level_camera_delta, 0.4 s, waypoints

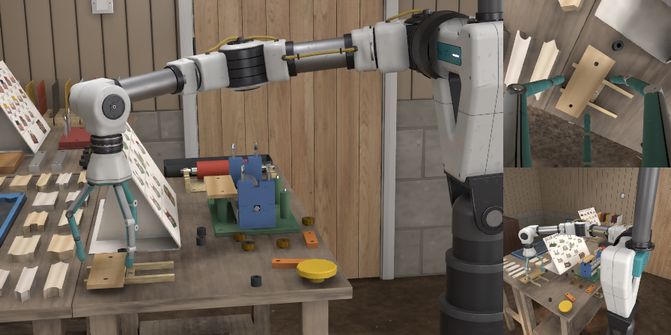R -279 539 1527, 0 100 0, 100 0 10, 105, tips 0 -59 199, 51 30 200, -51 30 199. Base. Camera 588, -1 24 97, 100 2 0

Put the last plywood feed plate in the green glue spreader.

R501526500501501500500t500500500i500500500m500500500 B500500500
